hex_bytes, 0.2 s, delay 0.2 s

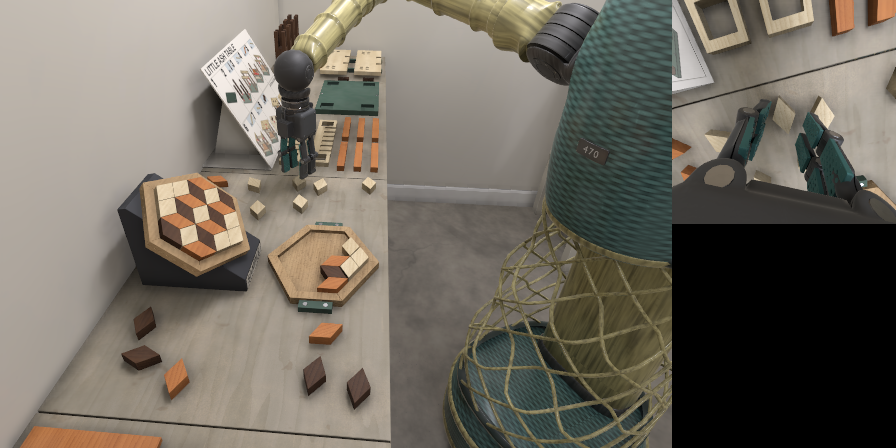R -91 526 981, 0 100 0, 81 0 -59, 45. Base. Camera 584, 0 58 81, 100 0 0

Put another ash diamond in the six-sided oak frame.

8067F982A80080080098C800800800
